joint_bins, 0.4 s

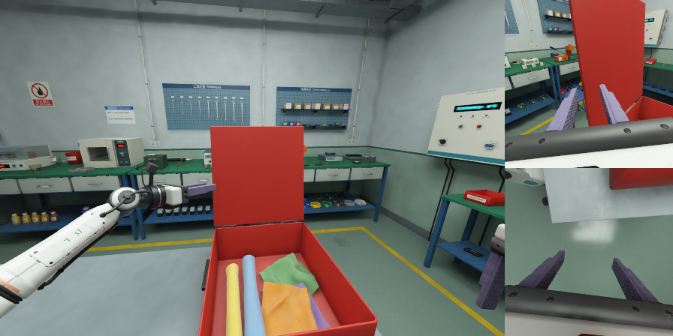R joints 112 97 -86 114 -82 115 -58, 296 -484 1022, 0 0 -100, 97 -23 0, 100. L joints 74 27 -53 62 -79 32 -29, 771 70 1133, 69 -71 -14, -70 -70 14, 45. Torso joints 332. Base. Head -8 14. Camera 163 -13 1352, 96 -13 -24, -14 -99 0

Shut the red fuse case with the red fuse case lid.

128 128 128 128 128 128 128 198 134 100 133 90 134 128 104 90 128 128 128 128 128 128
